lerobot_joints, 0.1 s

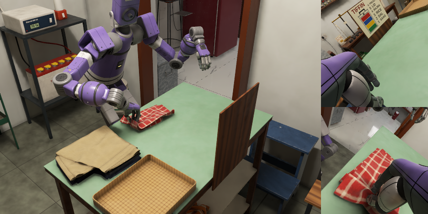R joints 74 73 -47 100 112 -76 -72, 433 -294 837, 0 0 -100, 0 100 0, 0, tips 20 43 122, 20 58 126, 4 53 124, -12 49 122. L joints 57 31 14 124 -123 103 172, 490 260 952, 15 -9 -98, -85 49 -18, 20, tips 15 -29 124, 21 -64 126, 4 -64 126, -12 -65 122. Torso joints 351. Base. Camera 1422 -1183 1766, -56 63 -54, 76 65 -2
{"right_j1.pos": 74.4, "right_j2.pos": 72.5, "right_j3.pos": -47.3, "right_j4.pos": 100.3, "right_j5.pos": 111.7, "right_j6.pos": -75.8, "right_j7.pos": -71.9, "right_grip.pos": 0, "right_thumb_x.pos": 20.4, "right_thumb_y.pos": 43.4, "right_thumb_z.pos": 121.9, "right_index_x.pos": 20.4, "right_index_y.pos": 57.7, "right_index_z.pos": 125.9, "right_middle_x.pos": 3.6, "right_middle_y.pos": 52.7, "right_middle_z.pos": 123.7, "right_ring_x.pos": -12.2, "right_ring_y.pos": 49.1, "right_ring_z.pos": 122.0, "left_j1.pos": 56.6, "left_j2.pos": 31.2, "left_j3.pos": 13.8, "left_j4.pos": 124.0, "left_j5.pos": -122.6, "left_j6.pos": 103.5, "left_j7.pos": 171.7, "left_grip.pos": 21, "left_thumb_x.pos": 14.8, "left_thumb_y.pos": -28.9, "left_thumb_z.pos": 124.1, "left_index_x.pos": 20.9, "left_index_y.pos": -64.3, "left_index_z.pos": 125.6, "left_middle_x.pos": 4.2, "left_middle_y.pos": -64.2, "left_middle_z.pos": 125.7, "left_ring_x.pos": -12.3, "left_ring_y.pos": -65.0, "left_ring_z.pos": 121.9, "t1.pos": 351.0, "forward.pos": 0.0, "left.pos": 0.0, "turn_left.pos": 0.0}

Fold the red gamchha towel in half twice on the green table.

{"right_j1.pos": 75.2, "right_j2.pos": 73.8, "right_j3.pos": -49.5, "right_j4.pos": 97.7, "right_j5.pos": 113.4, "right_j6.pos": -75.6, "right_j7.pos": -75.9, "right_grip.pos": 0, "right_thumb_x.pos": 19.2, "right_thumb_y.pos": 68.8, "right_thumb_z.pos": 108.6, "right_index_x.pos": 19.7, "right_index_y.pos": 34.9, "right_index_z.pos": 115.7, "right_middle_x.pos": 4.4, "right_middle_y.pos": 45.5, "right_middle_z.pos": 120.0, "right_ring_x.pos": -12.2, "right_ring_y.pos": 49.1, "right_ring_z.pos": 122.0, "left_j1.pos": 56.7, "left_j2.pos": 31.2, "left_j3.pos": 13.8, "left_j4.pos": 124.0, "left_j5.pos": -122.6, "left_j6.pos": 103.5, "left_j7.pos": 171.7, "left_grip.pos": 21, "left_thumb_x.pos": 14.9, "left_thumb_y.pos": -28.9, "left_thumb_z.pos": 124.4, "left_index_x.pos": 21.0, "left_index_y.pos": -65.0, "left_index_z.pos": 125.4, "left_middle_x.pos": 4.2, "left_middle_y.pos": -64.2, "left_middle_z.pos": 125.7, "left_ring_x.pos": -12.3, "left_ring_y.pos": -65.1, "left_ring_z.pos": 121.9, "t1.pos": 351.0, "forward.pos": 0.0, "left.pos": 0.0, "turn_left.pos": 0.0}
